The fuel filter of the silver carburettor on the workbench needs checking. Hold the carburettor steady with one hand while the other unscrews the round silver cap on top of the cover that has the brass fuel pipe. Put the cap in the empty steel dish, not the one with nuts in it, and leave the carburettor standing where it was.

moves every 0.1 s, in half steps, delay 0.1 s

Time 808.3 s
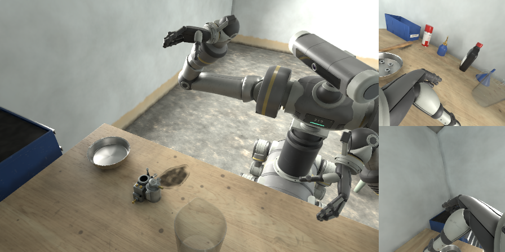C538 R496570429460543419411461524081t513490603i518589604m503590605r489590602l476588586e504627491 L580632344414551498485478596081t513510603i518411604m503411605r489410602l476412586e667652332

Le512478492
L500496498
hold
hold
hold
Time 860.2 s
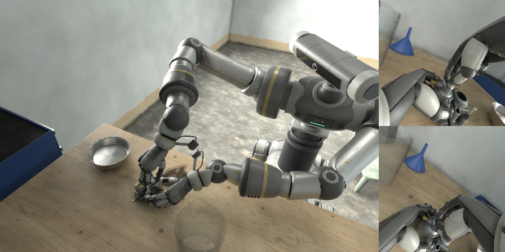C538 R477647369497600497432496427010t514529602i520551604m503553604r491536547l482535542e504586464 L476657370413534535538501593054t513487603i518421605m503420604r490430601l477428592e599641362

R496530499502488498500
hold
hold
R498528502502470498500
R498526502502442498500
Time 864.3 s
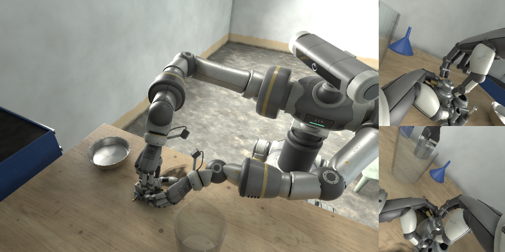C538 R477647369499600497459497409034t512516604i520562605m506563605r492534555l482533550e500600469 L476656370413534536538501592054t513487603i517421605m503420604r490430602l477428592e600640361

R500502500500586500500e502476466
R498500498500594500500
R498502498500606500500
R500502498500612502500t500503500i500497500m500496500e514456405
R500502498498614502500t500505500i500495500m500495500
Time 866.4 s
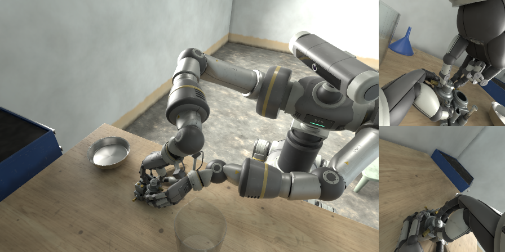C538 R476647369497600500402497522018t512523604i520555605m506554605r492534549l482533545e505586442 L476656370413534536538501592054t513487603i517421605m503420604r490430601l477428592e600641361

R498502502500390500500t500506499r500501500
R500502500500386500500l500501500
R500502500500396500500t498508499i500497500
R498502502500406500500m500498500
R498504500500414500500t498506498i500497499
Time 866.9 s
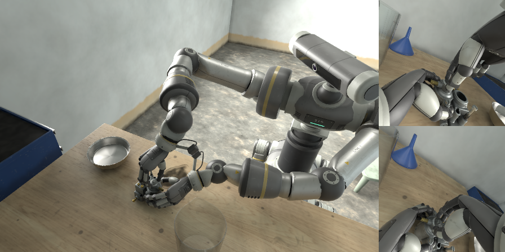C538 R476647369498600498423497436018t514524604i520555605m506554605r492535549l482534545e500595464 L476656370413534536538501592054t513487603i517421605m503420604r489430601l477428592e600641361

R498504500500418500500t498504499i500498499m500499500
R498504500500420500500t499503499
R498504500498420500500t499502500i500499500r500500501l500500501e493528491
R498504500498418500500t499501500m499500500r500500502l500499502e489536478
R498504500500416500500i499500500e488538462
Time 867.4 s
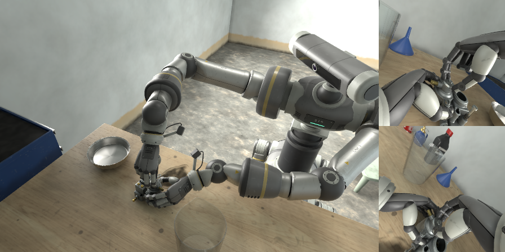C538 R476647370500600497489497401018t513524604i520554605m506554605r492535550l482534545e499602469 L476656370413534536538501592054t513487603i517421605m503420604r489430601l477428592e600641361

R500504498500408500500i500499500m500501500r500499502l500499502e488534439
R500504500500398500500t499501500i500499500r500499502
R500504498500390500500
R500504498500384500500l501500501
R502502498500408498500i500499500
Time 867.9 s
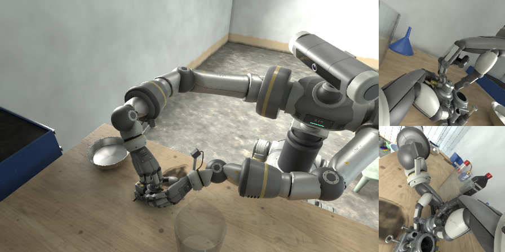C538 R476647370502600498570497428020t512523605i520556606m505555605r492534553l482533547e497608451 L476656371413534536538501592054t512487603i517421605m503420604r489430601l477428592e600641361

R502500498500454498500t501500500i499500500r500500499l500500499
R500500500500512500500i500501500l499500499
R500500502502568500500t500499500m500501500
R500500502502602500500i500502500m500502500e486504619 L500500500
R500500502500612500500t500498500
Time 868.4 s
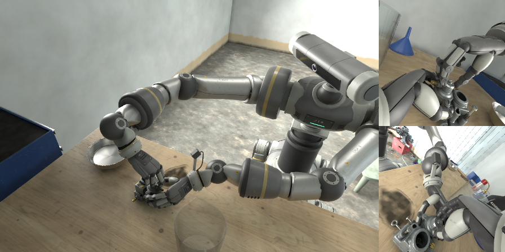C538 R476647369503600499581497442022t512522605i520557606m505556605r492534552l481533547e498608444 L476656370413534536538501592054t513487603i517421605m503420604r489430601l477428592e600641361

R500498498498606502500t500495500i500505500m500504500e504492600
R500500498498594502500i500506500r500500502l501500502e509476570
R502500498498586500500m500503500r500500503
R502500500498582498500i500501500l501500502 L500500498
R500500500498580500500i500499500
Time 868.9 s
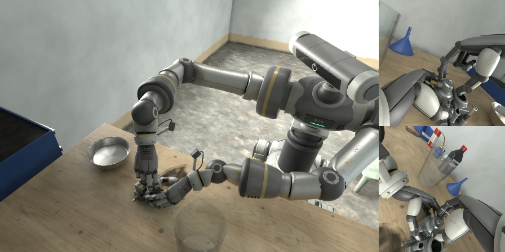C538 R476647370500600497502497400032t512518605i520563606m506561606r492534554l482533548e498605467 L476656370413534536538501592054t512487603i517421605m503420604r489430601l477428592e600641361

R500500498500580500500i500498500l500500501
R500500498500582500500
R500500498500586500500
R500500498500590500500
R498502498500598500500
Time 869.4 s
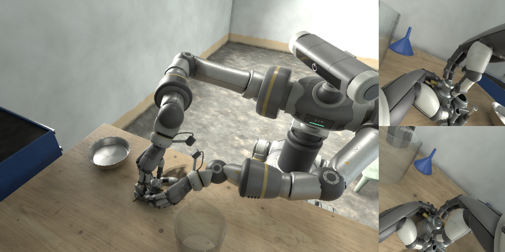C538 R476647370498600498433497426031t512517605i520561606m505561605r492534555l482533550e500599467 L476656370413534536538501592054t512487603i517421605m503420604r489430601l477428592e600641361

R498502500498608500500t501503500i500497500m500498500
R500502500498612502500t501506500i500494500m500495500
R500502498500606502500m500495500
R500502498500568500500t500504499i500498499m500498499
R500500498t501508498i499497499m500498499r500500499l500500499
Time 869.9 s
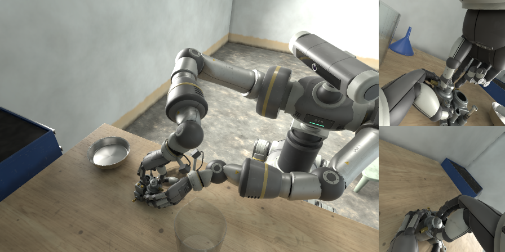C538 R476647370496600500401496513024t513521605i520556606m505557605r492534555l482533550e504588445 L476656370413534536538501592054t512487603i517421605m503420604r489430601l477428592e600641361

Rt501511497i499496499m500497499r500500497l501500498 L500500502
R500500500500500500500t501506499i499498500m500499500
Rt501507498i500498499m500499499l501500498
R498500500500492500500t502507498i500497499r500500498l500500498
R498500500500452500500t502506498r500500498l500500498
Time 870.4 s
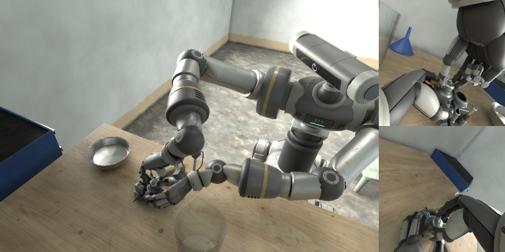C538 R476647369497600501403497524020t512523604i520556605m505555604r492534552l483533548e504587441 L476656370413534536538501592054t512487603i517421605m503420604r489430601l477428592e600641361

R498500500500410500500t502506499i500498500r500500498l500500498
R498500502500390500500t501507499i500497500m500499501r500500498
R500502502500386500500i500498500l500501498
R500502500500396500500t498506499r499501499l500501499
R498502502500406500500t498505499
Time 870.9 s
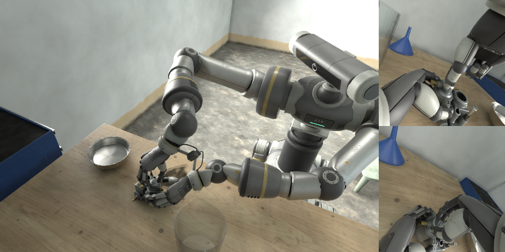C538 R476647369497600498413497451018t514523604i520554605m505555605r492534550l482533545e501594461 L476656370413534536538501592054t512487603i517421605m503420604r489430601l477428592e600641362

R498502500500414500500
R498504500500418500500r500501500 L500500498
R498504500500422500500t498504499i499499499
R498504500500422500500m500500499
R498504500500420500500t498503499r500500501l500500501e491530478
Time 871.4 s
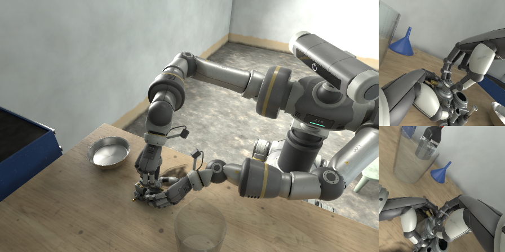C538 R477647369499600497474497403018t513523604i520554605m505555605r492535549l482534544e500601469 L476656370413534536538501592054t512487603i517421605m503420604r489430601l477428592e600641362

R498502500498420500500t498504499i500499500e488538465
R496504499500414498500m500499500e490536450
R498504500500402498500
R500504498500392498500i500497499
R500504498500386500500t500503499i500496499r500500499
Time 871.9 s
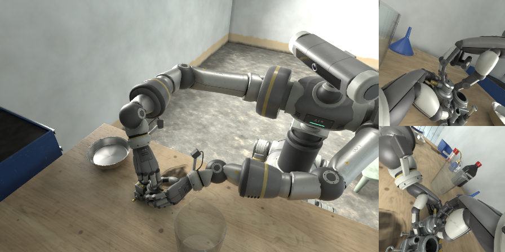C538 R476647369501600498550497414019t512524604i520556605m505555604r492535550l482534545e497608457 L476656370413534536538501592054t512487603i517421605m503420604r489430601l477428592e600641361

R502504498500402500500t500502500i500498500
R502502498500444498500t500501500i499500500r500501500
R500500500500500498500t500499500i500501500m500501500r500500501
R500502502500558500500i500502500
R500502502500598502500t500499500i500502500m500502500e482504619 L500500500
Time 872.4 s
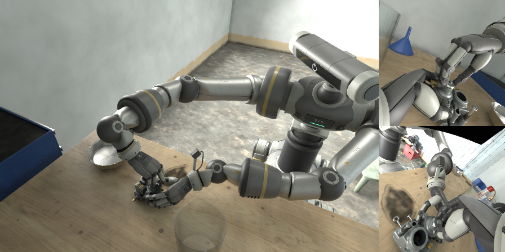C538 R476647369503600499591497458019t511523604i520556605m505555604r492535550l482534545e499608438 L476656370413534536538501592054t512487603i517421605m503420604r489430601l477428592e600641361

R500500502500610500500t500499500i500502500m500502500
R500498500498608500500t500497500i500504500m500504500
R502498498498596500500i500504500m500503500e508476574
R502500498498586500500t501497500
R502500500498582500500t501498500i500501500r500500502l500500501
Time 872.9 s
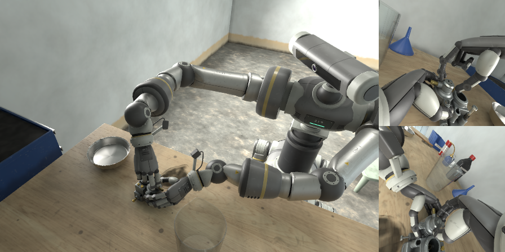C538 R476647369500600497521497402027t511521604i520560605m505560604r492535550l482534545e498606464 L476656370413534536538501592054t512487603i517421605m503420604r489430601l477428592e600641361

R500502500498580498500t501498500r500499504l500500502 L500502500
R500498498500580498500m500501500r500499504l500500502e505472505
R500500498500582500500
R500500500500584500500m500501501l500500501
R498502500500586500500r500500501l501499503
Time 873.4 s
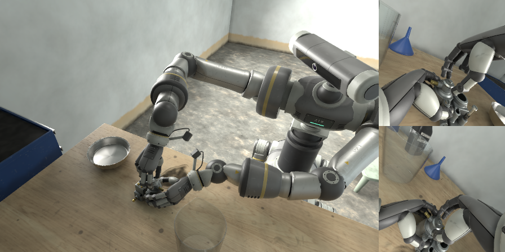C538 R477647369498600497449497414030t512518604i520561605m506561604r492534554l482534547e500600469 L476656370413534536538501592054t512487603i517421605m503420604r489430601l477428592e600641362

R498502498500596500500
R498502498500608500500m500499500
R498502498500614500500t500503500i500496500m500496500
R500502498500612502500t500504500m500495500
R502500498500576502500i500496500m500495500
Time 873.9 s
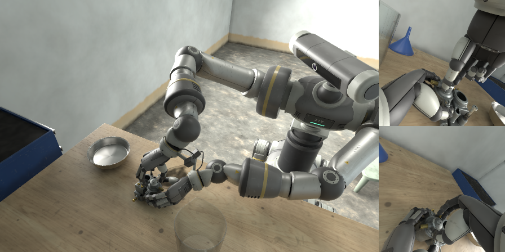C538 R476647369497600500401497490029t512519604i520561605m506560605r492534555l482533550e503588450 L476657370413534536538501592054t513487603i517421605m503420604r489430601l477428592e600641362

R500500498500532500500t500501500i500497500
Rt501503500i500499500m500498499r500500499l500500499
Rt501505499i500499500m500498499r500500498l500500498
Rt501506499i500498500m500498499
Rt501504500i500499500r500500497l500500498
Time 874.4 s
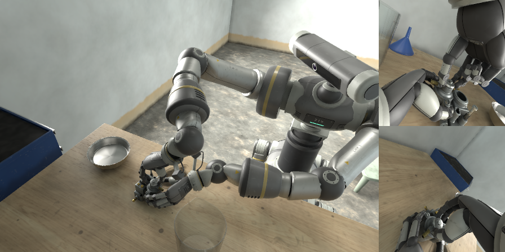C538 R476647369497600501403497524022t512521604i520556605m505555605r492534555l482533549e505585441 L476657370413534536538501592054t513487603i517421605m503420604r489430601l477428592e600641362

R500502500500482500500l500500498 L500500500
R500502500500438500500
R500500502498400500500t500505499i500498500m500497500r500501499
R500500502498388500500r500501499l500501499
R500502500500390500500t499506498i499497499 Lt505460487i500531497r499504500
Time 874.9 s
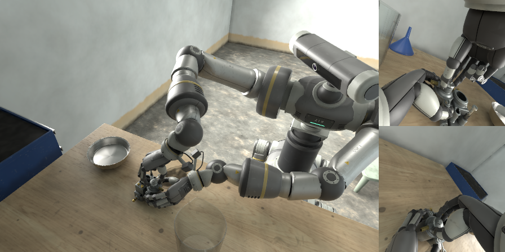C538 R476647369497600499401497483020t513522605i520555605m505555605r492534552l482533547e503588452 L476656370413534536538501592054t513487603i517421605m503420604r489430601l477428592e600641362

R500502500500400500500t499506499m500497499r500501499
R498502500500410500500t499504499i500498499
R498502500500418500500t499505499i500498500m500496499
R500502500500422500500t499506499
R500502500500422500500l500500499
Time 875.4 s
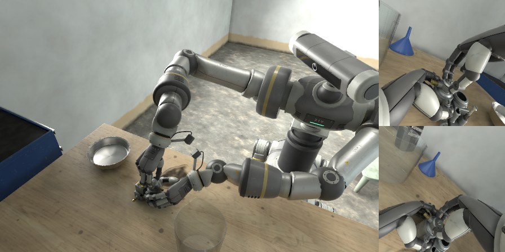C538 R476647369499600497452497412020t513522604i520555605m505554605r492535551l482534546e500598469 L476657370413534536538501592054t513487603i518421605m503420604r489430601l477428592e600641362

R498502500500420502500e492532487 Lr500503500
R500502500500416502500t500504499m500497499e488542474
R500502500502414500500t499503499i500499500m500498499l500500501e487540455
R500502500502406500500r500499501e491530436
R500504500500394500500t499502500i500500499r500499502l501499502
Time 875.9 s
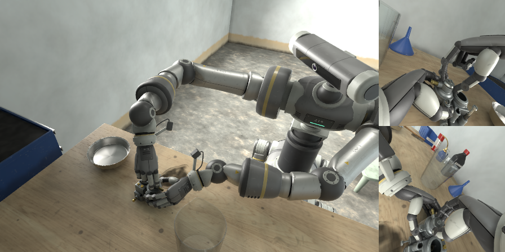C538 R476647369501600497525497403020t513522605i520555605m506554605r492535550l482534545e498607464 L476657370413534536538501592054t513487603i519421605m504420604r489430601l477428592e600641361

R500504500500388500500i500499500m500499500
R502504498502388500500l500500501
R502502498502422500500t500501500i500499500m500499500
R502500500t500500499i499500500m500499500r500500499l500500499
R499500504502532502500t500500499i500501500m500501500l500500499
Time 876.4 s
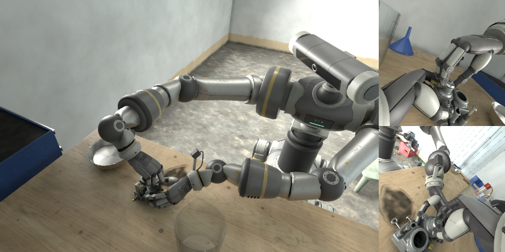C538 R476647369504600498592496460021t512521605i520555606m505554605r492534552l482534547e499608437 L476657370413534536538501592054t513487603i519421605m504420604r489430601l477428592e600641361

R500500502502584502500i500502500m500502500 L500500500
R499500504500608500500t500499500m500502500
R500498502500610500500t500498500i500503500m500502500 L500500500
R500500498500602500500t500496500i500505500m500504499e506488588
R500500498498592500500i500505500e509474564
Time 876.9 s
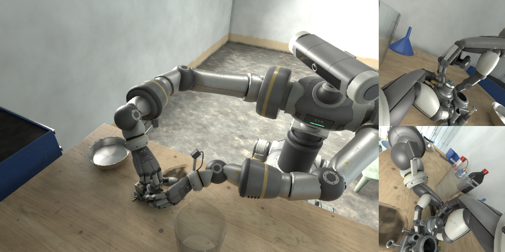C538 R476647370501600498546498411024t512520604i520557605m506557605r492534551l482534546e497608459 L476657370413534536538501592055t513487603i519421605m503420604r489430601l477428592e600641361

R502500500498584500500r500500501l500500501
R502498500500580500500i500501500m500502500r500500502
R500500498500580500500m500501501l500499502
R500500498500580500500i500499500l501499502 Lr501504500
R500500500500584500500r500500502l501499502
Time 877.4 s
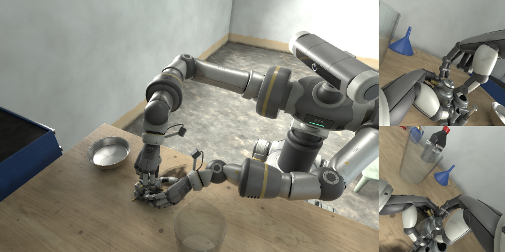C538 R476647369499600497469497405032t512517604i520562605m506561605r492534553l482533548e499602469 L476657370413534536538501592055t513487603i519421605m504420604r489430601l477428592e600641361

R500500500500588500500t500501500
R500500498500594500500l500500501
R500502498498604500500
R500502498498612502500t500502501i500496500m500496500
R498502498500616502500t500504501i500494500m500494500
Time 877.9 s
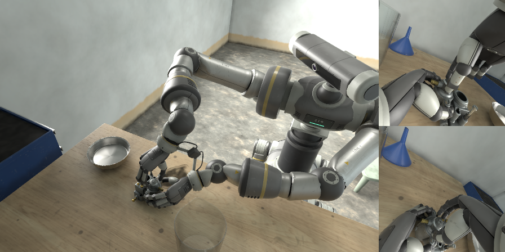C538 R477647369498600499408497461031t512518604i520561605m506561606r492534555l482532550e501591458 L476657370413534536538501592055t513487603i519421605m504420604r489430602l477428592e600641361

R500502498500594500500t500504500
R502500498500548500500i499498499m500498499
R500500502500514500500t501507498i499496499m500497499r500500499l500501499
Rr500500497l500500498
hold
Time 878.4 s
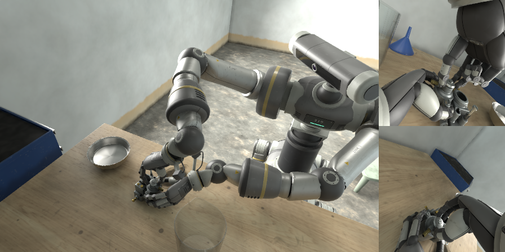C538 R476647369497600501403497524022t512522604i520556605m506556605r492534555l482533550e505585441 L476657370413534536538501592055t513487603i519421605m504420604r489430602l477428592e600641361

R500500500500478500500l500500498e492508523
R500498500500434500500r499500498l501500498
R500498502500398498500t500505499
R500498502500386498500r500501498l500501498
R500500500500390500500
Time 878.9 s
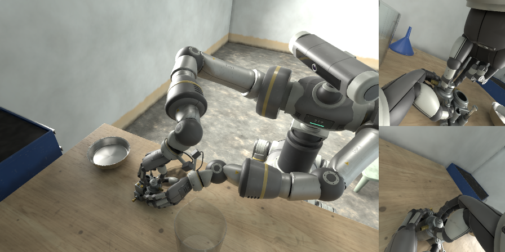C538 R476647369497600500402497481020t513522604i520556605m506555605r492534551l482533547e502589453 L476657370413534536538501592055t513487603i519421605m504420604r489430602l477428592e600641361

R500500500500402500500
R500500500500412500500
R500500500500418500500
R500500500500420500500
R500500500500422500500 Li498532496r501504500
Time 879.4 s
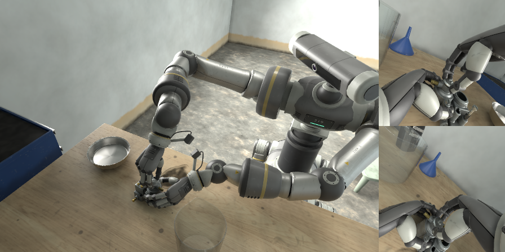C538 R476647369499600498453497412020t513522604i520555605m506555605r492535550l482534545e500599469 L476657370413534536538501592055t513487603i519421605m504420604r489430602l477428592e600641361

R500500500500420500500e492532487
R500502500500416502500e488540474 Le500498500
R500504500500414500500e487540455
R500502500500404500500t499506499m500498499
R500504500500394500500e495512406
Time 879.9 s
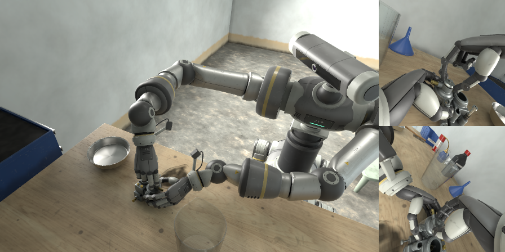C538 R476647369501600497526497404019t513523604i520555605m506555605r492535550l482534545e498607464 L476656370413534536538501592055t513487603i518421605m503420604r490430602l477428592e600641361

R500504498500388500500
R502504498500390500500t499504499
R502502498502426500500t500501500i500499500m500499500
R502500498502476500500t501500500i500501500m500501500
R500500502502538502500
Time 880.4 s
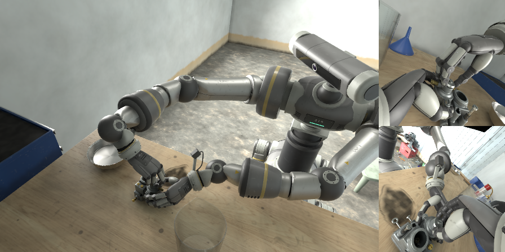C538 R476647369504600498592496461020t513522604i520554605m506554604r492535550l482534545e499609437 L476657370413534536538501592055t513487603i518421605m504420604r490430602l477428592e600641361

R500500502502586502500t500500499i500502500m500502500 L500500500
R500498502502608502500m500502500
R500498500500610500500t500498500i500503500m500503500
R502498498498600500500t500497500i500504500m500503500e506490588
R502498500498590500500e509476564 L500500498
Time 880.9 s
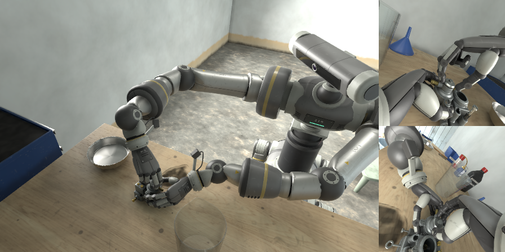C538 R476647369501600498544498410023t513521604i520557605m506557605r492535550l482534545e497608459 L476657370413534536538501592055t513487603i518421605m503420604r490430602l477428592e600641361

R500498500498584500500t500498500i500502500m500502500r500500502l500500501
R500500500500582500500
R500502498500580500500i500501500r499500503
R500500498500580500500l500500501 L500500500
R500500500498584500500r500500502l500500501
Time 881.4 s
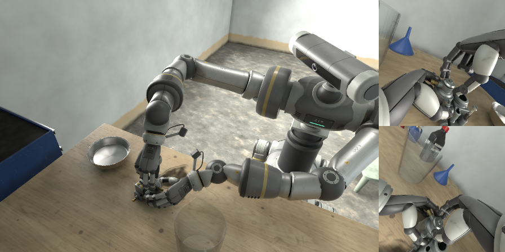C538 R476647369499600497468497405030t513518604i520561605m506560605r492535552l482534546e499603470 L476657370413534536538501592055t513487603i518421605m503420604r490430602l477428592e600641361

R500500498498588500500r500500502l500500501
R498500498500594500500l500500501
R498502498500602500500l500500501
R500502498500608500500t500502500i500497500m500498500r500499501l501499503
R500500498500614500500t500504500i500495500m500496500
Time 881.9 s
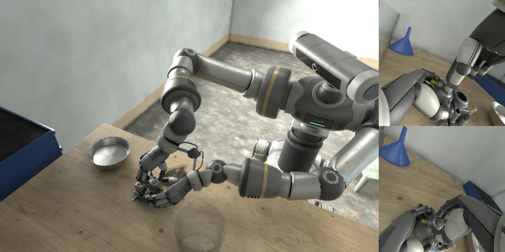C538 R476647369497600499408497462030t513518604i520561605m506561605r491535554l482534548e501592458 L476657370413534536538501592055t513487603i518421605m503420604r490430602l477428592e600641361

R500502498500594500500
R500502498500548502500t499503500i500496500m500496500
R500500502t499500500i500499500m499500500 Lt506459486
Rt500504499i500498499m500499499r500500498l500500498 L500500500
hold
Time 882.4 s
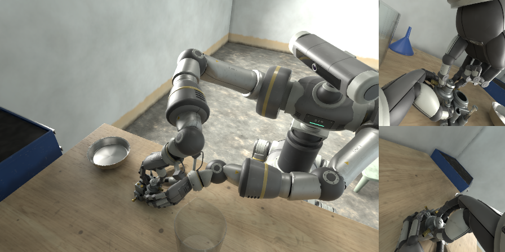C538 R476647369496600501403496524022t513521604i520556605m505557605r492534555l482533550e505586441 L476657370413534536538501592055t513487603i518421605m503420604r490430602l477428592e600641361

R500500500500478500500m500499500r500500497
R500500500500434498500t500503500l500500498
R500500502500400498500t500502500r500500498 Lr500502499
R500500502498386500500m500499500r500501498l500501498
R500500500500390500500t500503500i499497500
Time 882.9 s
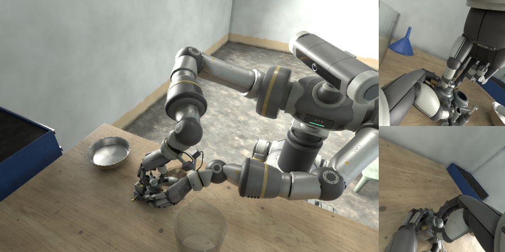C538 R476647369497600500402497482021t513522604i520557605m505556605r492534552l482533547e502589453 L476657370413534536538501592055t514487603i518421605m503420604r490431602l477428592e600641362

R500500500500402500500i499496500m500498500
R500500500500412500500t500504499r500500499 Lt504459487r500504500
R500500500500418500500t500505499i500496499m500497499l500500499 L500500498
R500500500500420500500m500497499
R500500500500422500500r500501499
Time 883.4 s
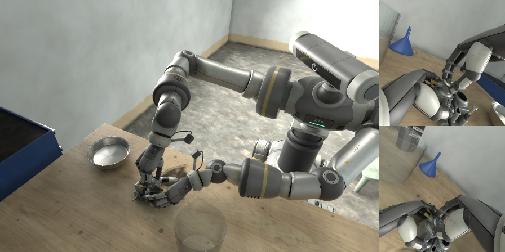C538 R476647369499600497453497412020t513523604i520556605m505556605r492535550l482534546e500599469 L476657370413534536538501592055t513487603i518421605m503420604r490431601l477428592e600641362

R500500500500422502500e494522487
R500500500500422502500e490532474
R500500500500420500500e488540462
R500502500500410500500
R500502500500398500500t500504499i499497500e494512412
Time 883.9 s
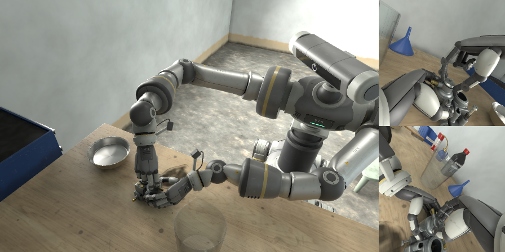C538 R476647369501600497523497403020t513523604i520555605m505556605r492535550l482534545e498607464 L476657370413534536538501592055t513488603i518421605m503420604r490431601l477428592e600641361

R500502498502388500500
R500502498500386500500
R502500498500418500500t500502500i500499500m500499500
Rt500501500i500501499m500501500
R500498502502526502500t500501500
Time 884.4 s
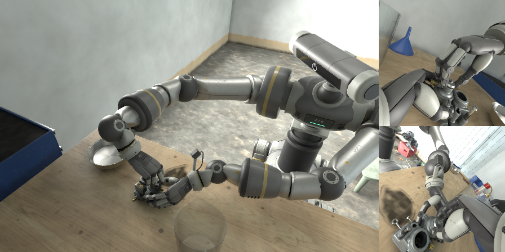C538 R476647369504600498591496460020t513522604i520555605m505555604r492535550l482534545e499608437 L476657370413534536538501592055t513488603i518421605m504420604r490431601l477428592e600641362

R498498502502580502500t500500499i500502500m500502500 L500500502
R500498502500606502500i500502500m500502500
R500498502498612500500t500498500i500503500m500502500
R500498500498604500500t500497500i500503500m500503500
R500498500498590500500t500497500i500503500m500503500r500500501l500500501e508478564 L500500498
